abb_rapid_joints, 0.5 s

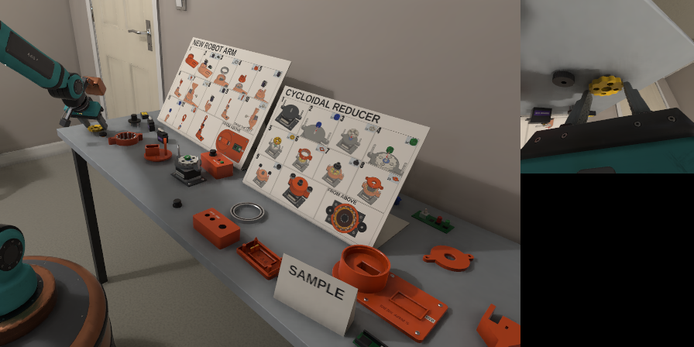R joints -18 -8 134 1 17 -2, 599 180 23, 57 20 -80, -32 95 0, 57. Camera -304 -900 508, 81 36 -45, 43 -90 5
MoveAbsJ [-18.3,-8.4,133.9,1.3,17.1,-1.5], vmax, fine, tool0;
g_MoveTo 57.1;

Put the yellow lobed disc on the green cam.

MoveAbsJ [-7.5,-16.9,135.2,-0.9,23.4,1.6], vmax, fine, tool0;
g_MoveTo 47.3;
